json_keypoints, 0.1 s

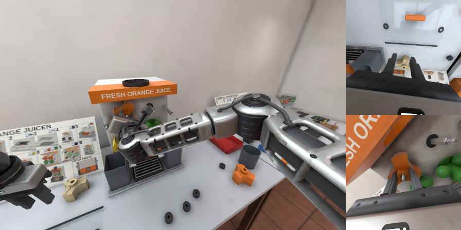R 565 138 345, 94 34 0, 30 -82 -50, 33. L 352 341 194, 15 1 -99, -15 99 -2, 36. Base. Camera 131 -9 542, 90 -8 -42, -9 -100 0
{"right": {"points": [451.9, 96.7, 344.5, 556.9, 159.1, 358.1, 572.6, 116.0, 332.0]}, "left": {"points": [333.6, 339.9, 312.7, 347.4, 368.1, 193.6, 355.9, 313.0, 194.6]}, "base": [0.0, 0.0, 0.000]}

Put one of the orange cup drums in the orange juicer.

{"right": {"points": [454.2, 98.5, 344.5, 556.5, 167.8, 363.1, 577.5, 110.9, 328.8]}, "left": {"points": [333.9, 340.4, 312.3, 347.7, 368.5, 193.2, 356.2, 313.4, 194.2]}}
